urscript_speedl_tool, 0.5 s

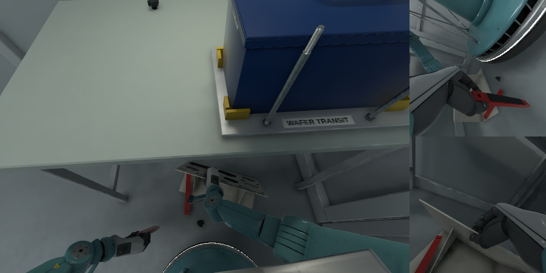R 6 797 217, -25 94 24, 28 -17 94, 0, tips 16 38 124, 22 51 124, 6 53 126. L -234 761 -12, 3 91 40, -100 0 8, 13, tips 16 -27 124, 16 -64 125, 7 -45 62. Base. Head -8 62. Camera 1046, 0 88 47, 100 0 0

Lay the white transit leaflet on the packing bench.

speedl(in_tool([0.004, 0.038, -0.012, 0.00, 0.00, 0.00]), a=5) # right
rq_move(255) # right
set_thumb([0.002, 0.002, -0.002]) # right
set_index([0.001, -0.002, 0.000]) # right
set_middle([0.000, 0.002, 0.000]) # right
speedl(in_tool([0.000, 0.000, 0.000, 0.00, 0.00, 0.00]), a=5) # left
rq_move(255) # left
set_thumb([0.000, 0.000, 0.000]) # left
set_index([0.000, 0.000, 0.000]) # left
set_middle([0.000, 0.000, 0.000]) # left
set_base([0.000, 0.000, 0.000])
set_head([0.00, 0.00])
